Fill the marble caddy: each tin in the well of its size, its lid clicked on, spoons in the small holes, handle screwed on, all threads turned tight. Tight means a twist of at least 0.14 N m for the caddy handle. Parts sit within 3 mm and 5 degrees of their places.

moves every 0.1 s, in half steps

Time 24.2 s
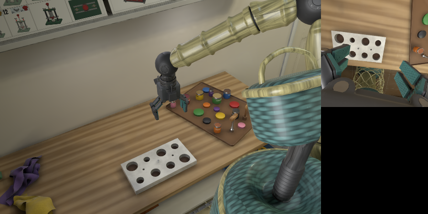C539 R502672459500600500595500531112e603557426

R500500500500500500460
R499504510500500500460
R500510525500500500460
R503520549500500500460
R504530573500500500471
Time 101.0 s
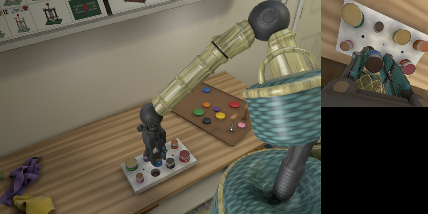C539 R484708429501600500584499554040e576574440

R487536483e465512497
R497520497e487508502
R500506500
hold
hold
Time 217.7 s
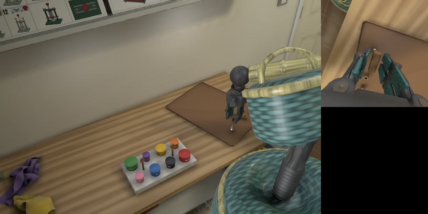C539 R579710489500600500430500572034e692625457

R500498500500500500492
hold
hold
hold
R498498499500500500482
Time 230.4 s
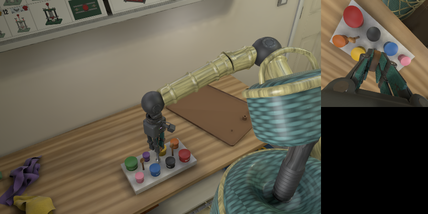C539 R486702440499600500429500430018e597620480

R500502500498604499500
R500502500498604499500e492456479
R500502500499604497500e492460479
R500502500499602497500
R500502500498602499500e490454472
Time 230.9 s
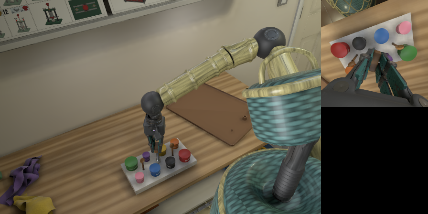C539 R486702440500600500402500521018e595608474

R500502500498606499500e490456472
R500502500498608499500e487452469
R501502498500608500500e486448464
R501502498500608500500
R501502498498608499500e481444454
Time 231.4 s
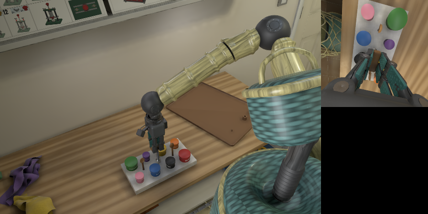C539 R486701440499600500469500595018e593594464

R501502498499608497500e478446451
R501502498499610497500e475444448
R501504498501610498500
R501504498501608498500e466444435
R501504498499608497500
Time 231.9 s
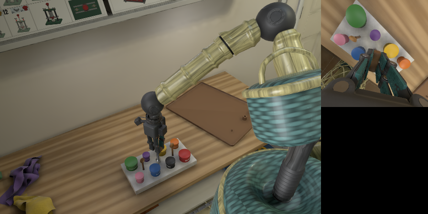C539 R486701440499600500567501575018e587578449

R501504498499608497500e462450429
R501504496499608497500
R501504496499608497500e454454420
R501504496499608497500
R501504496499608497500e450466415
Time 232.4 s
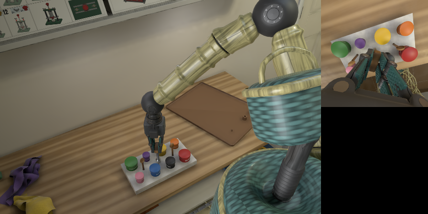C539 R486701440499600499598501480018e577565428

R501506496501610496500
R501506496501610496500e445476409
R501506496501608496500
R501506498501578498500
R501506498501534496500
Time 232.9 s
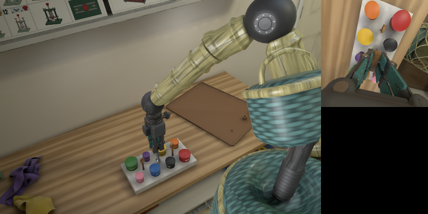C539 R485701440499600499547500412018e565559407

hold
R501506498501500498500
hold
R500500500500500500500
hold
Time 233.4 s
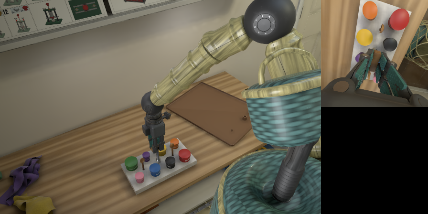C539 R485701440499600499545500411018e564559406

hold
hold
hold
R501502498501490498540e505502512
R501504498501476498540e512506527
R501504498500442500540e527512553
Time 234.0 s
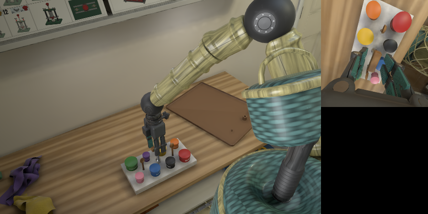C539 R486702440500600499558500418055e565559409

R501500498502408501520e541518574
R500500500502394501500
R500500500500392500500e545532588
R498500499500394500500
R499500502500394500500e543542583
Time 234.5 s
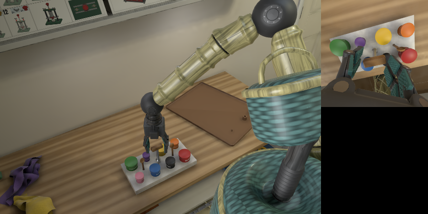C539 R486702440500600500600500506064e577566431

R500498500500392500500
R500498500500392500500e536552579
R500500500500394500500
R500502500500394500500e529556568
R498500499502392501500e527560565
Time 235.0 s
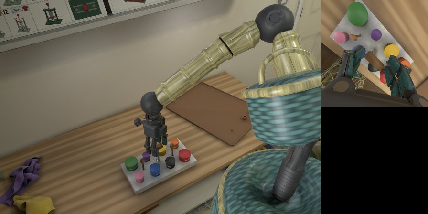C539 R486702440500600500546500589064e587581452

R500500500502392501500
R501500498500394500500e521556553
R499500497500394500500e519560552
R500500500500392500500
R499500502502392501500e514554540
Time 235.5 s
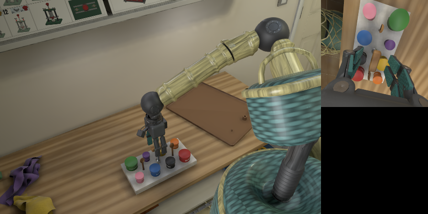C539 R486702440500600500446500584064e593596466

R498500499502392501500e511556537
R500500500501392498500e510554535
R500500500501394498500
R500500500502398501500e508546528
R501500498502398501500
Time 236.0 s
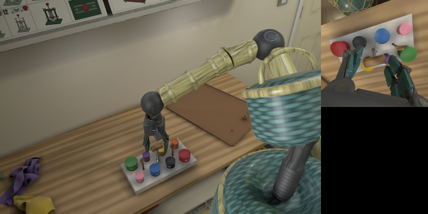C539 R486702440500600501400500499064e596611475

R500502500500398500500e505546523
R498500499500398500500e505548523
R500500500500398500500e505542518
R500500500502398501500e503540516
R500500500502398501500e501540515
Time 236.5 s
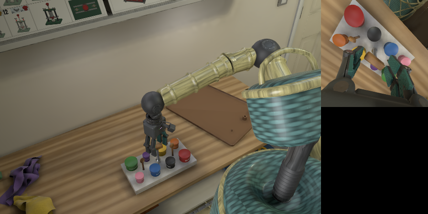C539 R486702440499600500446500416064e597623481

R500500500501398498500e500538515
R500500500501396498500
R500502500500420500500e501526509
R500500500500464500500
R500500500500492500500
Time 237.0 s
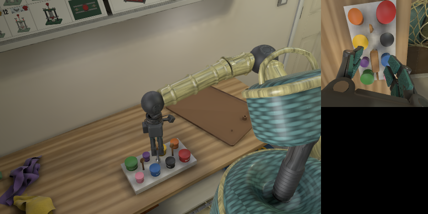C539 R486702440500600500510500400064e597630483

R499500497
hold
hold
R500500500500504500460
R500500500500510500460
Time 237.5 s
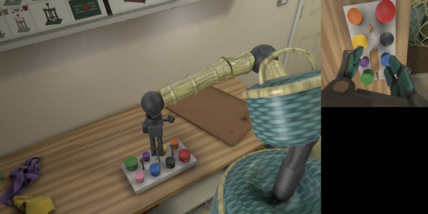C539 R486702440500600500507500400064e597630483

R500500500500520500460e500498500
R500500500500530500500
R500500500500550500500e500482494
R499498497500570500500e501476492
R499498497500586500460
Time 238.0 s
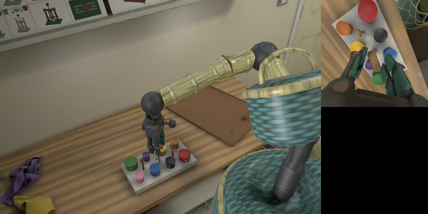C539 R486702440500600500461500408035e597626482

R500500500500598500490e500464487
R500500500500602500483
R500500500500602500500e499464485
R500498500500604500500
R501500498497604501500e496458480
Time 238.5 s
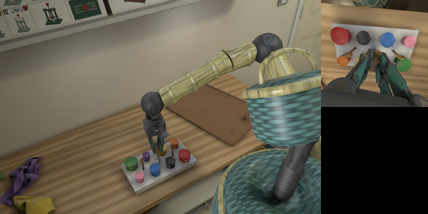C539 R486702440500600500402500482018e596615477

R501500498500604500500e496458480
R501500498498604499500
R501500498498604499500e492452472
R501500498498606499500e489452469
R499500497498608499500e488450467
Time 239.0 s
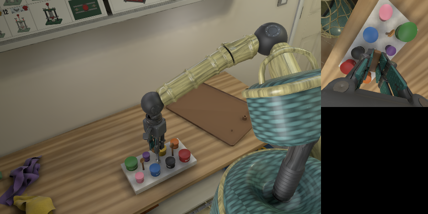C539 R486702440500600500433500574018e594602470

R499500497500610500500e485448462
R499500497500610500500
R499500497498608499500e481444454
R499502497499608497500e479446453
R499502497501608498500
